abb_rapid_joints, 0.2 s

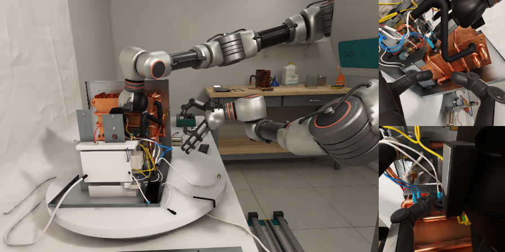R joints 74 10 -82 51 61 -84 43, 777 -194 247, 16 -17 -97, 99 -2 16, 11, tips 0 -16 145, 23 78 145, 0 13 147, -23 78 145. L joints 45 -5 -93 75 -36 -67 -119, 612 -193 279, 94 -28 -20, 0 -59 81, 27, tips 0 23 129, 23 -102 130, 0 -22 131, -23 -102 129. Torso joints 842. Base. Camera 662 613 475, -9 -96 -26, -99 10 -3
T_ROB_R: MoveAbsJ [74.1,10.1,-82.2,50.6,61.1,-83.7,43.5], vmax, fine, tool0;
T_ROB_R: g_MoveTo 10.7;
T_ROB_R: Set_thumb [0.0,-15.9,144.6];
T_ROB_R: Set_index [23.0,78.3,144.7];
T_ROB_R: Set_middle [0.0,12.6,146.7];
T_ROB_R: Set_ring [-23.0,77.8,145.3];
T_ROB_L: MoveAbsJ [45.2,-4.5,-93.2,74.9,-35.5,-66.9,-118.7], vmax, fine, tool0;
T_ROB_L: g_MoveTo 26.9;
T_ROB_L: Set_thumb [0.0,23.0,128.7];
T_ROB_L: Set_index [23.0,-102.3,129.5];
T_ROB_L: Set_middle [0.0,-21.6,130.6];
T_ROB_L: Set_ring [-23.0,-102.0,129.4];
Set_torso [842.4];
Set_base [0.0,0.0,0.0];

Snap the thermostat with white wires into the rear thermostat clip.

T_ROB_R: MoveAbsJ [73.9,9.9,-82.4,50.1,60.7,-83.0,43.4], vmax, fine, tool0;
T_ROB_R: g_MoveTo 0.0;
T_ROB_R: Set_thumb [0.0,-8.7,141.6];
T_ROB_R: Set_index [23.0,78.1,144.8];
T_ROB_R: Set_middle [0.0,1.2,142.3];
T_ROB_L: g_MoveTo 27.0;
T_ROB_L: Set_thumb [0.0,23.1,128.6];
T_ROB_L: Set_index [23.0,-101.5,130.0];
T_ROB_L: Set_middle [0.0,-21.5,130.3];
T_ROB_L: Set_ring [-23.0,-102.3,129.2];
Set_base [-0.1,-0.1,0.0];
